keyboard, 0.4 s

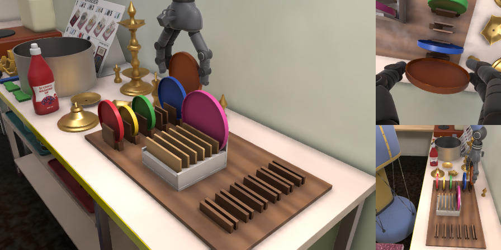R -11 318 899, -1 100 0, -72 0 69, 120, tips 0 -74 177, 15 64 179, -15 73 178. Camera 471, 0 47 88, 100 0 0

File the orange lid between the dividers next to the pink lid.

> a10 r79 s29 x15
